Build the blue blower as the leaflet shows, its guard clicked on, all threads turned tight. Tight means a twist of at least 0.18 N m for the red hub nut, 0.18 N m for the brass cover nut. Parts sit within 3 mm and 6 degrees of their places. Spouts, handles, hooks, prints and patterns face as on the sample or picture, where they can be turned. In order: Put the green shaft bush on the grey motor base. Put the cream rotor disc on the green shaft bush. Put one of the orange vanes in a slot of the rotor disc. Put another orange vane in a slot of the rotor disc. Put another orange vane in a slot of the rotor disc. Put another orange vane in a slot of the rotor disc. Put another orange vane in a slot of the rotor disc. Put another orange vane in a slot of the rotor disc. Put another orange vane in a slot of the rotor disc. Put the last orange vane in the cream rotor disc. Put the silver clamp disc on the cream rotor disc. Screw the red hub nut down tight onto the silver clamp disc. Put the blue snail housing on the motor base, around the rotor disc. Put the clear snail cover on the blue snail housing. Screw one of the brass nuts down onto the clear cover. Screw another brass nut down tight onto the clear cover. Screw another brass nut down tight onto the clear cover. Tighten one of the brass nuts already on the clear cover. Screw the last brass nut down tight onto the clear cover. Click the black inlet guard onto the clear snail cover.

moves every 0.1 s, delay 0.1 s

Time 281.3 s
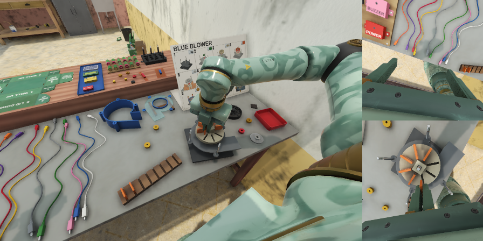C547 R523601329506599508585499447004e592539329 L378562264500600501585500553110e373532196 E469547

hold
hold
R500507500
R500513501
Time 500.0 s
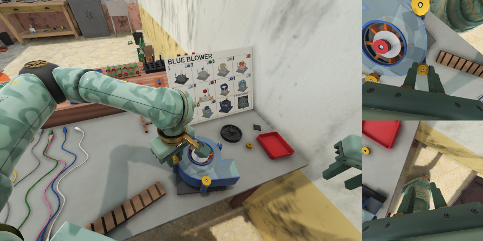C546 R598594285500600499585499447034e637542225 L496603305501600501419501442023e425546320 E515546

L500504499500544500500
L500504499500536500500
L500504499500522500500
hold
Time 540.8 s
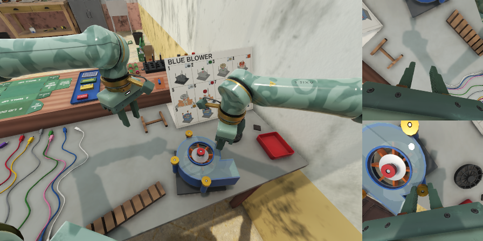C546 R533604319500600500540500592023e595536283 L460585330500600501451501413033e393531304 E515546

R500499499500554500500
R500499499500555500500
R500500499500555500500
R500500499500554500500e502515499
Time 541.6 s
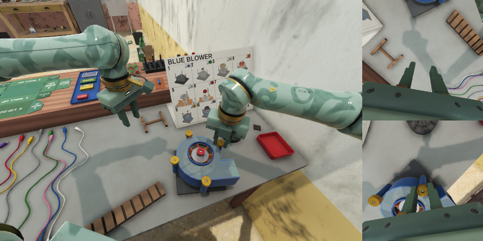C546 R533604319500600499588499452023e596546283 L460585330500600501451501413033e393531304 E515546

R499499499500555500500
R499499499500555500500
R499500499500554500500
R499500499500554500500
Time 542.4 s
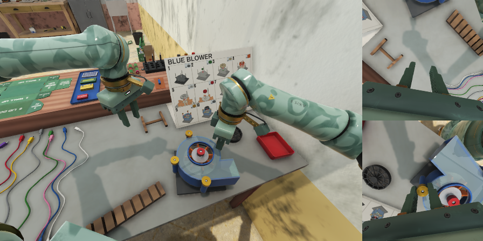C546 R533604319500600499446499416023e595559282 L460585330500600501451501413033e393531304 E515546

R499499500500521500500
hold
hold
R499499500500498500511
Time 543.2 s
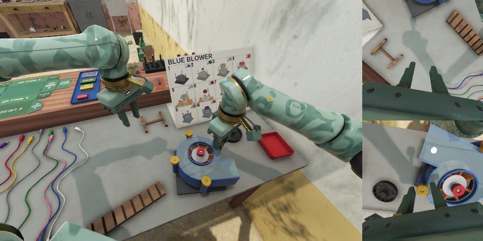C546 R533604319500600499427499432034e594561282 L460585330500600501451501413033e393531304 E515546

R500499499500450500500
R500499500500447500500
R500499500500446500500
R500499499500445500500
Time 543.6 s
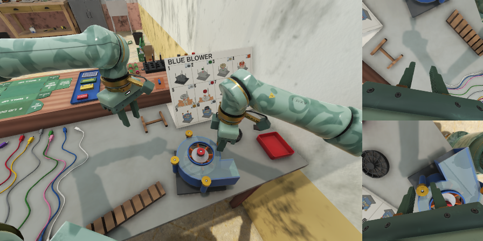C546 R533604319500600499490499401034e595555282 L460585330500600501451501413033e393531304 E515546

R500499499500446500500
R500499500500447500500
R500499500500446500500
R500499499500446500500e501491500
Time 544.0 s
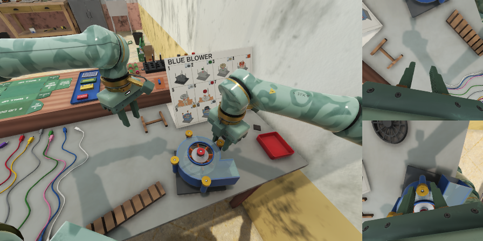C546 R533604319500600499566499425034e596548283 L460585330500600501451501413033e393531304 E515546

R500499499500446500500
R500500500500446500500
R500500500500446500500
R500500499500446500500
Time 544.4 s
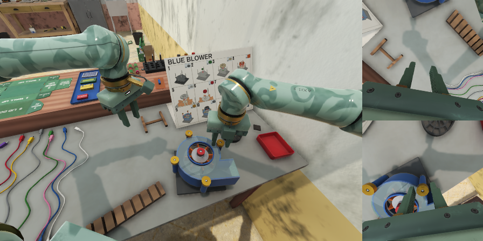C546 R533604319501600499600499497034e596543283 L460585330500600501451501413033e393531304 E515546

R500499499500446501500
R500499499500446501500
R500499499500446500500
R500499500500446500500
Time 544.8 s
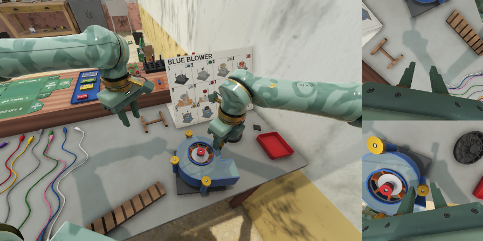C546 R533604319500600499571501571034e595538283 L460585330500600501451501413033e393531304 E515546

R500499500500446500500
R500499500500447500500
R500500499500446500500
R500499500500446500500
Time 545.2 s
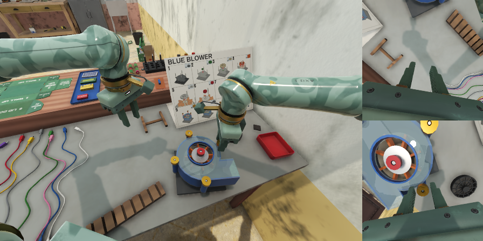C546 R533604319500600499496501600034e594533283 L460585330500600501451501413033e393531304 E515546

R500499500500446500500
R500499499500446500500
R500500499500448500500
R500499500500455500500
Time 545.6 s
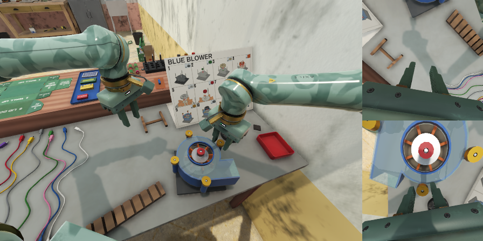C546 R533604319500600499424501565034e593530283 L460585330500600501451501413033e393531304 E515546

R500499500500463500500
R500500499500478500500
R500500499500491500466
hold
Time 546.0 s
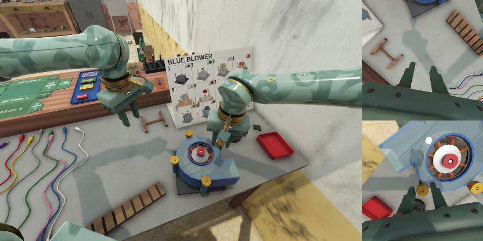C546 R533604319500600499401500517034e593528283 L460585330500600501451501413033e393531304 E515546

R500499500500503500500
R500499500500516500500
R500499500500529500500e503507500
R500499500500541500500
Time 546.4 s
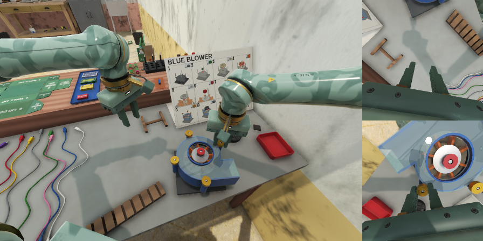C546 R533604319500600499403500525023e593528283 L460585330500600501451501413033e393531304 E515546

R500499500500550500500
R500500500500554500500
R500500500500554500500
R500500500500554500500
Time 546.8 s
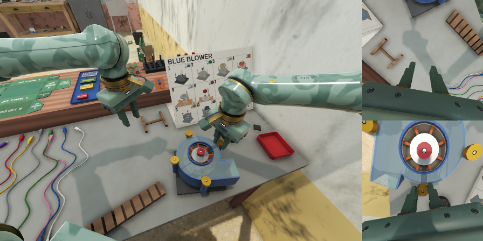C546 R533604319500600499443501582023e594531283 L460585330500600501451501413033e393531304 E515546

R500500499500554500500
R500500499500555500500
R500500499500554500500
R500500499500554500500
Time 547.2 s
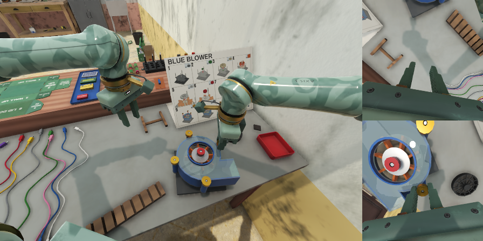C546 R533604319500600499521501598023e595535283 L460585330500600501451501413033e393531303 E515546

R500500499500555500500
R500500499500555500500
R500500499500554500500
R500500499500554500500e501515500
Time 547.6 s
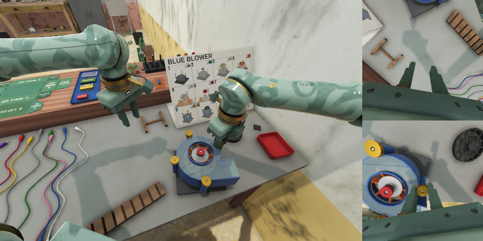C546 R533604319500600499586500550023e595539283 L460585330500600501451501413033e393531303 E515546

R500500499500555500500
R500500499500554500500
R499500499500555500500
R499500499500554500500
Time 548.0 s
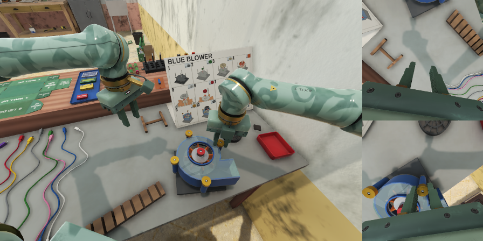C546 R533604319500600499596500471023e596544283 L460585330500600501451501413033e393531303 E515546

R499500499500554500500
R499500499500554500500
R499500499500554500500
R499500499500555500500
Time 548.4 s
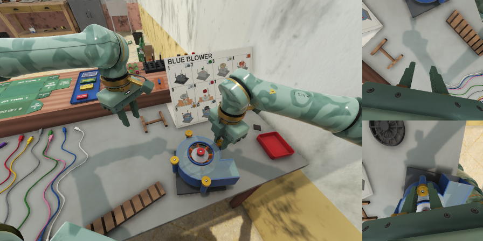C546 R533604319500600499544499410023e596550283 L460585330500600501451501413033e393531303 E515546

R499500499500555500500
R499500499500554500500
R499500499500553500500e496518498
R499500499500545500500
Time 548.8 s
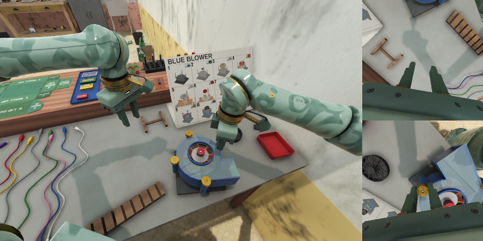C546 R533604319500600499462499407023e595556282 L460585330500600501451501413033e393531303 E515546

R499500500501537500500
R499500500501521500500
hold
hold
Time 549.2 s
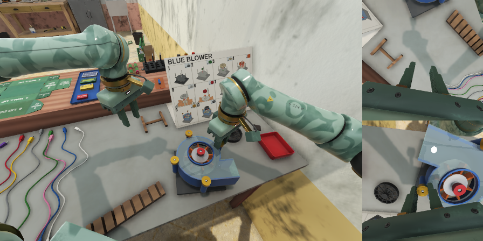C546 R533604319500600499420500440023e594561282 L460585330500600501451501413033e393531304 E515546

R499499500500498500511
R499499500500495500500
R500500499501483500500
R501500499501469500500
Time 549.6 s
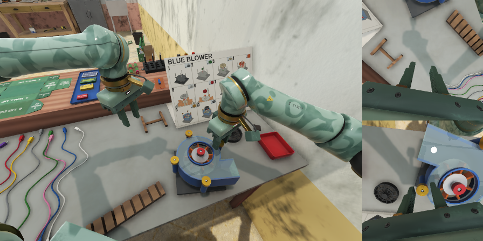C546 R533604319500600499422499438034e594561282 L460585330500600501451501413033e393531304 E515546

R501499500500457500500
R500499500500449500500
R499499500500446500500
R500499499500445500500
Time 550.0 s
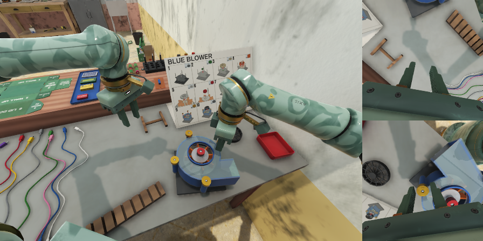C546 R533604319500600500471500404034e595556282 L460585330500600501451501413033e393531304 E515546

R500499499500446500500
R500500499500446500500
R500500500500446500500
R500499500500445500500
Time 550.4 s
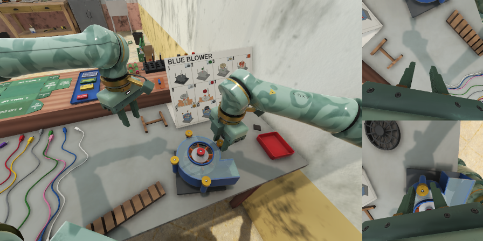C546 R533604319500600499552499414034e596549283 L460585330500600501451501413033e393531304 E515546

R500499499500445500500
R500499499500446500500
R500499500500446500500
R500499500500445500500e500492500
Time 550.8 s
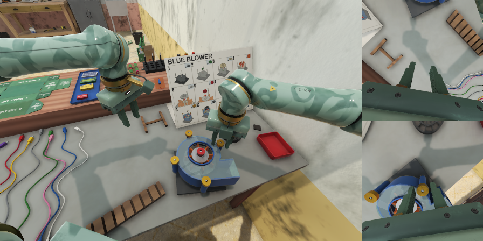C546 R533604319500600499598499481034e596543283 L460585330500600501451501413033e393531304 E515546

R500499500500445501500
R500499500500446501500
R500500500500445500500
R500500499500447500500
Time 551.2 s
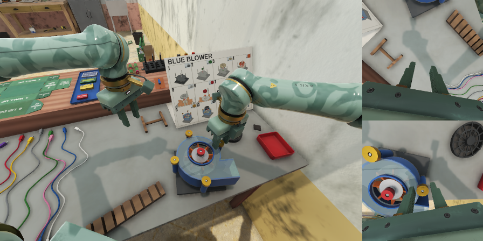C546 R533604319500600499580501560034e595539283 L460585330500600501451501413033e393531304 E515546

R500499499500454500500
R500499499500462500500
R500499500500477500500
R500499500500491500466
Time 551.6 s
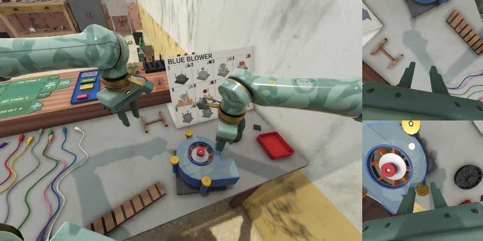C546 R533604319500600499523501597034e594535283 L460585330500600501451501413033e393531304 E515546

hold
R500500499500503500500
R500500499500515500500
R500500499500527500500
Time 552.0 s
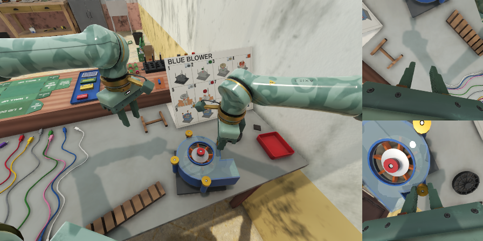C546 R533604319500600499516501599023e594534283 L460585330500600501451501413033e393531304 E515546

R500500499500538500500
R500501499500547500500
R500502499500550500500
R500503499500551500500
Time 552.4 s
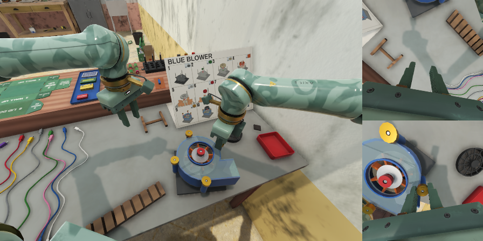C546 R533604319500600499565501576023e595537283 L460585330500600501451501413033e393531304 E515546

R500504499500551500500
R500505499500551500500
R500505499500552500500e502518499
R500505499500551500500
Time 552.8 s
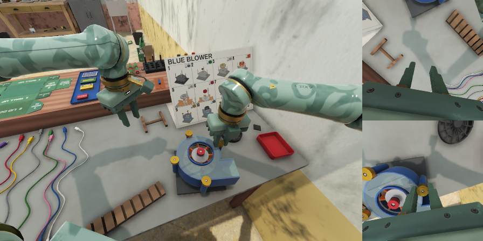C546 R533604319500600499600500508023e596541283 L460585330500600501451501413033e393531304 E515546

R500505499500550500500
R500505499500550500500
R500505499500545500500
R500505499500535500500
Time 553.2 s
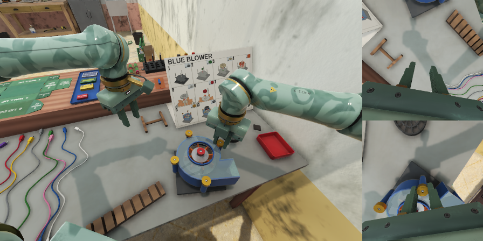C546 R533604319500600500578500437023e596547283 L460585330500600501451501413033e393531304 E515546

R500505499499522500500
hold
hold
R500502499
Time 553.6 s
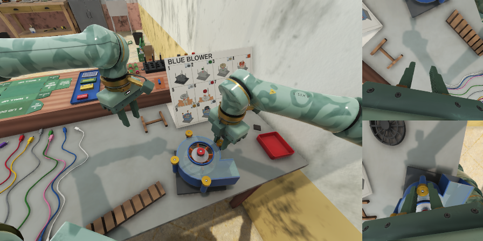C546 R533604319500600499554499416024e596549283 L460585330500600501451501413033e393531304 E515546

R500500499500501500510
hold
hold
hold
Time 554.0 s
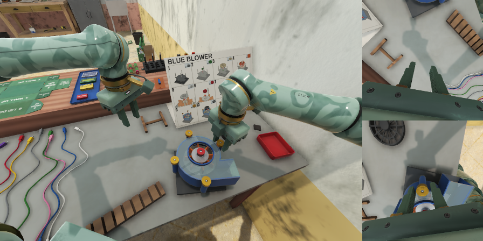C546 R533604319500600499553499415034e596549283 L460585330500600501451501413033e393531304 E515546

R500498500
R500488500
R501478501
R507482509
R515493520500500500503
